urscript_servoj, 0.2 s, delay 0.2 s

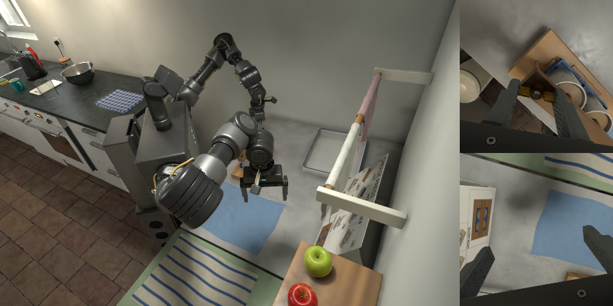R joints 159 46 -126 130 -77 45 84, 360 -331 331, 0 0 -100, -98 18 0, 110. L joints 124 35 -120 123 -68 18 -8, 448 250 167, -1 0 -100, -5 -100 0, 41. Torso joints 670. Base. Camera 282 -887 1026, -1 75 -66, 98 -12 -14
servoj([2.7754, 0.8090, -2.2044, 2.2698, -1.3416, 0.7830, 1.4739]) # right
rq_move(0) # right
servoj([2.1610, 0.6096, -2.0883, 2.1522, -1.1848, 0.3192, -0.1412]) # left
rq_move(160) # left
set_torso([0.670])
set_base([0.000, 0.000, 0.0000])

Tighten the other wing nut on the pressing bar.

servoj([2.7753, 0.8087, -2.2048, 2.2685, -1.3422, 0.7832, 1.4725]) # right
servoj([2.1745, 0.6001, -2.1113, 2.1518, -1.1635, 0.3198, -0.4453]) # left
rq_move(174) # left
set_base([0.000, 0.000, 0.0001])
